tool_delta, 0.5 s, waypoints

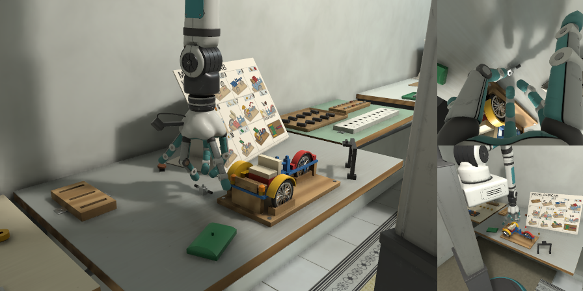R -37 332 808, 0 100 0, 72 0 70, 27, tips 0 -22 147, 109 -35 133, 13 17 147, -12 17 147, -111 -36 131. Base. Camera 388, 0 31 95, 100 0 0

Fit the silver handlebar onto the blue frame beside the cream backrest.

R499501533500500500499t500500500i504499496m500500500r500499500l498499498 B500500500
